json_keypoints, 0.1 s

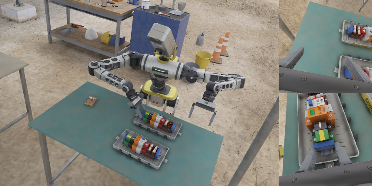R 357 -21 41, 9 63 -77, 99 -14 0, 47. L 431 338 187, 64 -9 -77, -14 -99 0, 110. Base. Camera 1557 237 1067, -79 -20 -58, -32 94 12
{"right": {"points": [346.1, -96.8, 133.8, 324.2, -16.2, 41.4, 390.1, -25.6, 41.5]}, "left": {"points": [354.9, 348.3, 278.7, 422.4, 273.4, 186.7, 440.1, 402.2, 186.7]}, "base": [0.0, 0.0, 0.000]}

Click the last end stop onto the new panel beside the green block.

{"right": {"points": [346.0, -97.2, 136.6, 316.3, -15.3, 44.5, 397.1, -26.8, 44.4]}, "left": {"points": [354.6, 348.3, 278.3, 422.1, 273.4, 186.3, 439.8, 402.2, 186.3]}, "base": [0.0, 0.1, 0.000]}
